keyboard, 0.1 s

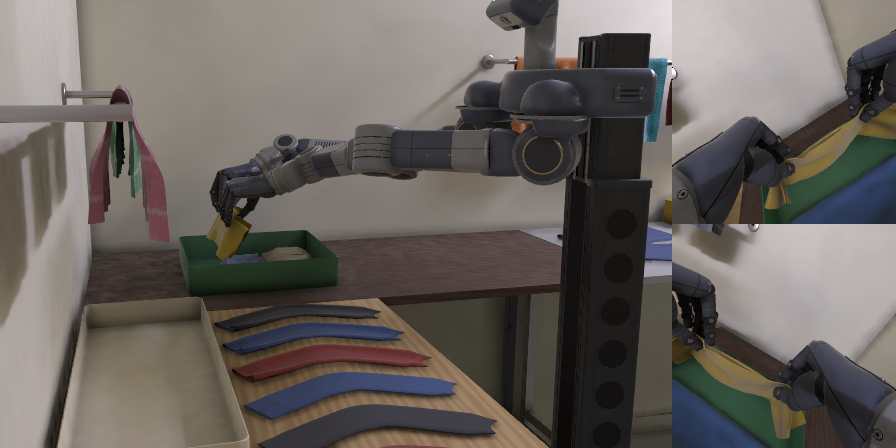R -281 311 1830, -31 87 -37, -84 -44 -33, 0, tips 15 36 125, 20 50 126, 3 51 126, -12 46 122, -27 49 109. L -242 313 1686, -44 88 18, 90 44 9, 0, tips 15 -36 125, 24 -50 126, 3 -49 126, -13 -47 122, -28 -49 109. Base. Camera 468, 0 19 98, 100 0 0

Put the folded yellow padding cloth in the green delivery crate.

R> a3 f4 s1 L> a2 f5 s1
